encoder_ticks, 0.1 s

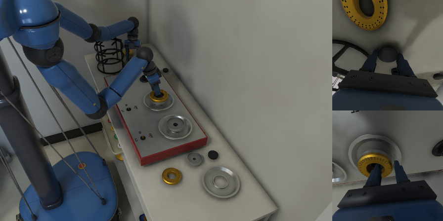R joints -26 16 102 -7 -105 24, 526 -23 121, 25 0 -97, 0 100 0, 38. L joints 28 38 48 8 -99 -148, 551 438 22, -12 -21 -97, 87 -49 0, 54. Torso joints 675. Base. Camera 108 -1037 1007, 31 66 -68, 92 -40 4
1748,2233,3204,1972,855,2317,38,2371,2480,2598,2134,927,367,54,675,0,0,2048

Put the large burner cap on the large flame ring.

1751,2243,3229,1972,821,2310,38,2362,2463,2668,2137,876,384,44,675,0,0,2048
